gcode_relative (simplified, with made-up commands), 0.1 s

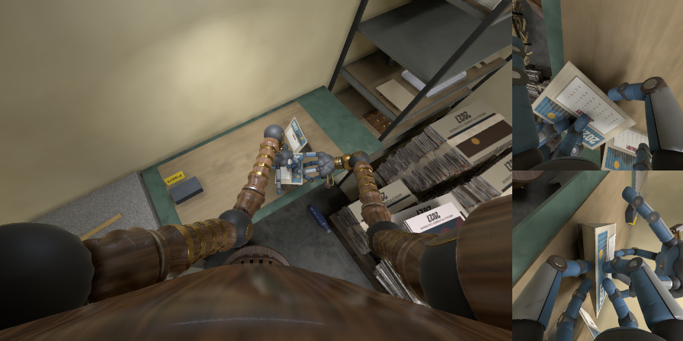R 586 -219 108, 11 85 -52, 74 28 61, 34, tips 0 -28 178, 25 1 177, 1 25 177, -27 -1 178. L 596 -128 104, -3 -20 -98, 10 98 -20, 54, tips 0 39 169, 145 0 158, 0 -35 167, -142 0 161. Camera 98 -3 1100, 43 0 -90, 0 -100 0

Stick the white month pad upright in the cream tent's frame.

T1 G91 G1 X0.2 Y-0.2 Z-0.5 A0.0 B0.0 C0.0 S31.4
T2 G91 G1 X0.0 Y0.0 Z0.0 A0.0 B0.0 C0.0 S62.3
T2 M100 (middle) 0.0 -1.8 0.8
T2 M100 (ring) 1.0 0.0 0.9
